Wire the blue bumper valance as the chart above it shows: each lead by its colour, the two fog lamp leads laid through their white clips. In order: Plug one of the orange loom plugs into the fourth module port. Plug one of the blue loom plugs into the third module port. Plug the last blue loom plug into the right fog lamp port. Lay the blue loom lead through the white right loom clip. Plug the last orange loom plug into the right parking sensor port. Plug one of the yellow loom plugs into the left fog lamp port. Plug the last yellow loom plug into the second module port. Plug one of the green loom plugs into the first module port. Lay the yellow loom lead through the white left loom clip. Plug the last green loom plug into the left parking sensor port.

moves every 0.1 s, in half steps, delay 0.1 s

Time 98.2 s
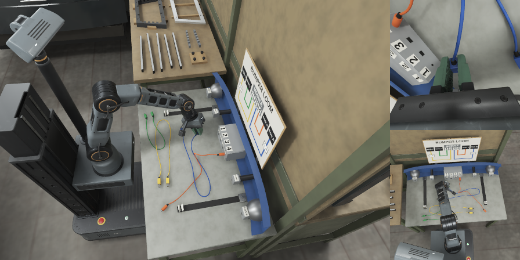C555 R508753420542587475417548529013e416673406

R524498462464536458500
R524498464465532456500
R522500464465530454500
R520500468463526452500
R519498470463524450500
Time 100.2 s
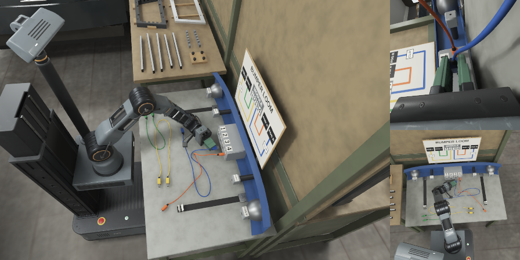C555 R525762405560504420499600504013e444697422

R506502501
hold
hold
R500498500
R504498500
R508498503
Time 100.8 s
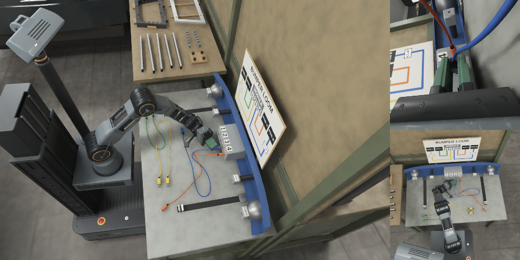C555 R526762406560504420499600504013e445697422

R510500503
R512500503
R512500501
R512500501
R516500502
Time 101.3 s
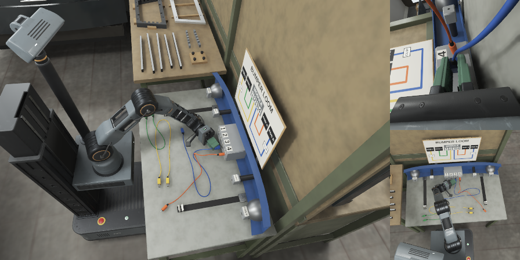C555 R528762406560504420499600504013e446699422

R520500502
R524500503
R530500503
R504502500500496500500
hold
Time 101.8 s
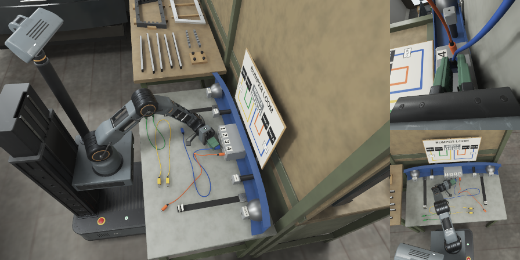C555 R528762406558504418499600504013e446699422

hold
hold
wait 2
R502498498
R498498498500496498500
hold
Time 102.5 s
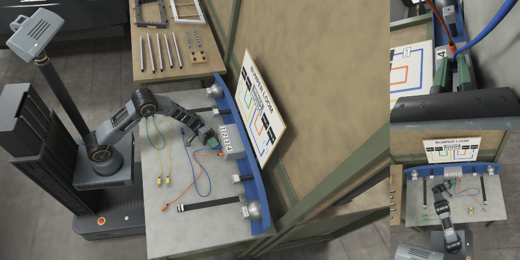C555 R528762406560504420499600504013e445698422

R498500498500500500500
hold
hold
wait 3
R500498498
R502498498
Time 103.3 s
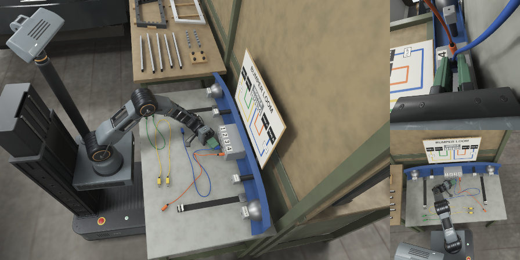C555 R528762406560504420499600504013e445698422

R506498499
R510500501
R510500501
R512498503
R516498504
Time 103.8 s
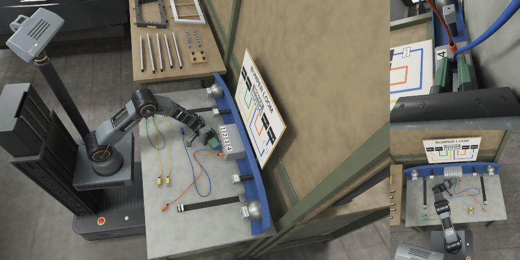C555 R530762406559504420499600504013e446699422

R518498504
R518498504
R520498504
hold
hold
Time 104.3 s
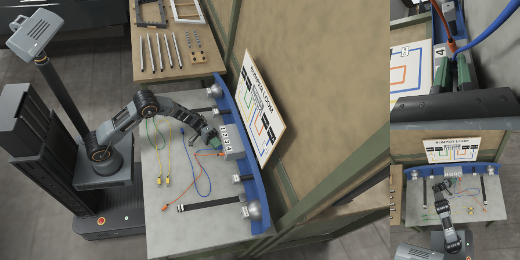C555 R531762406559504419499600504013e447701422

R510498503500496500515
R508498503500496500512
hold
hold
R506492501500498498500
hold
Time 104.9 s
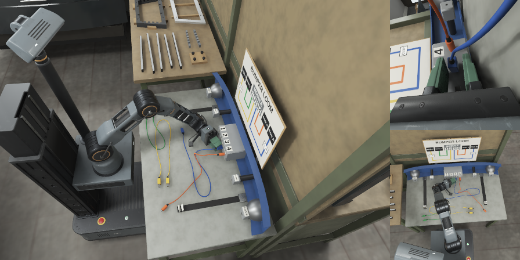C555 R532763406560504420499600504025e447701422

hold
hold
R492496517
R478488534
R466464530
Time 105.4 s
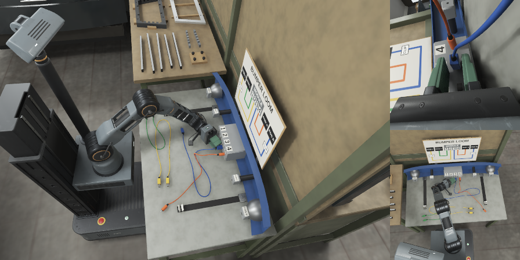C555 R530761410560504420499600504025e446699424

R464438516502500502500
R459430507508496515500
R457438505519494530500
R461464508526490541500
R466492514531484548500
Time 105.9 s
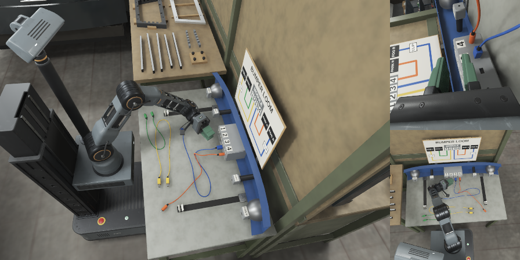C555 R519747413561525425480597515025e430683418

R470510519534480552500
R470514519535476550500
R470516521535474548500
R470516521535472548500
R467516523535468546500
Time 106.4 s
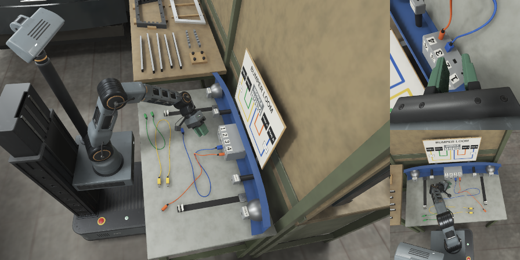C555 R510751419551575457431565532025e417675410

R465516522535464544500
R463514524536462542500
R463516524534460540500
R461516526534458538500
R461516526534456536503
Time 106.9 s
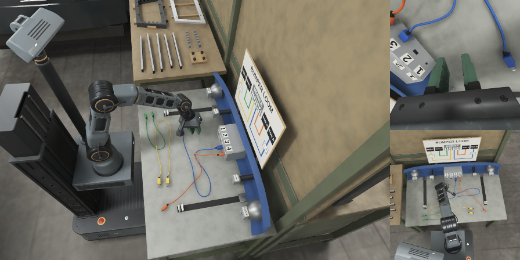C555 R501754425531595495407531519025e412672404

R459518528534454536500
R455520527534452534500
R455518525537452530500
R455516523539454529500
R462516520536460522500
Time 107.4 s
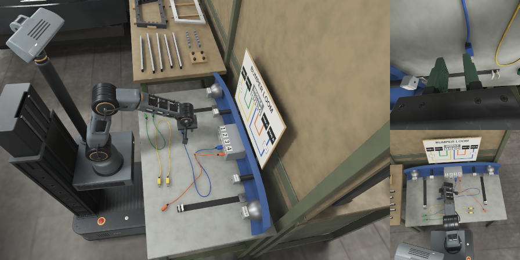C555 R490758432498595533402504482028e417673401

R470512517528470515500
R481506510515482510500
hold
hold
hold
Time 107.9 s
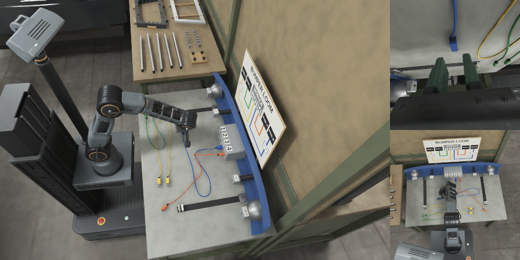C555 R486760434485589543405500468028e420675401

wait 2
R497522508500504500500
R496542514500508500500
R496548514500508500500
R497540508
R498534504500502500500
